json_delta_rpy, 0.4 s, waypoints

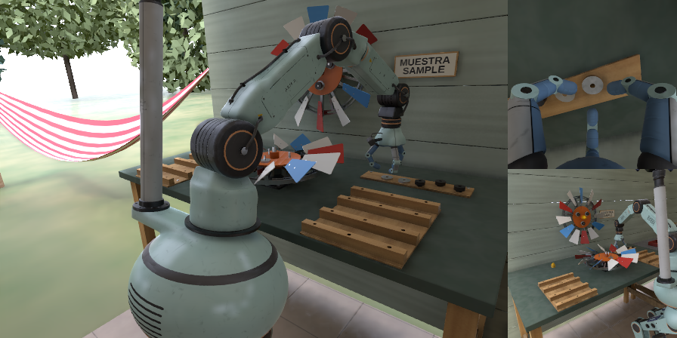R 573 -134 34, 0 0 -100, 77 64 0, 48, tips 0 -32 133, 27 15 132, -27 16 132. Base. Camera -472 -474 390, 70 64 -31, 66 -75 -6

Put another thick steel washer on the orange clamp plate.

{"arm": {"position": {"x": 0.3, "y": 0.4, "z": -23.4}, "thumb": {"thumb_x": 0.0, "thumb_y": 0.6, "thumb_z": -0.3}, "index": {"index_x": 0.2, "index_y": 0.1, "index_z": 0.0}, "middle": {"middle_x": 0.3, "middle_y": -0.1, "middle_z": -0.1}}, "base": {"forward": 0.0, "left": 0.1, "turn_left": 0.0}}
